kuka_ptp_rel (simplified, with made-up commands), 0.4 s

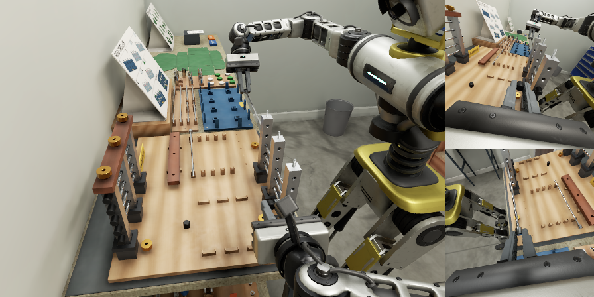R joints 86 90 -86 105 -46 79 -80, 352 -319 1024, 0 71 -71, 100 0 0, 12. L joints 38 72 -46 99 -30 68 -88, 401 213 1016, 1 -96 -27, -100 -1 0, 14. Torso joints 421. Base. Camera 538 584 1419, -10 -82 -57, -99 12 -1

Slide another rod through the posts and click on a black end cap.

R: PTP_REL {A1 -0.01, A2 -0.04, A3 -0.01, A4 -0.05, A5 0.00, A6 0.00, A7 -0.01}
R: GRIP(0.0)
L: PTP_REL {A1 -13.50, A2 5.95, A3 2.81, A4 4.64, A5 17.40, A6 -0.13, A7 -16.46}
L: GRIP(0.0)
